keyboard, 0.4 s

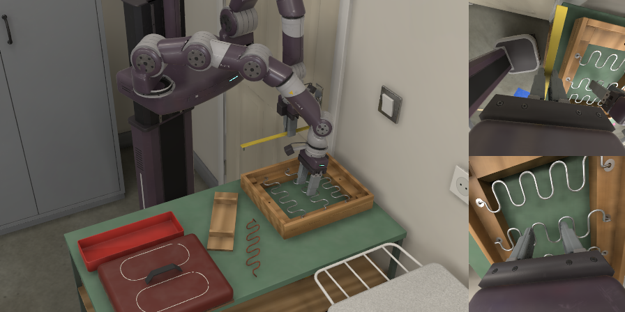R 234 1210 1523, -15 98 -9, -41 2 91, 53. L 192 1133 1720, 1 100 -1, 45 -1 -89, 13. Base. Camera 1257, 0 58 81, 100 -1 0

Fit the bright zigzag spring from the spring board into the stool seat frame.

R> f11 w1 z15 L> x13
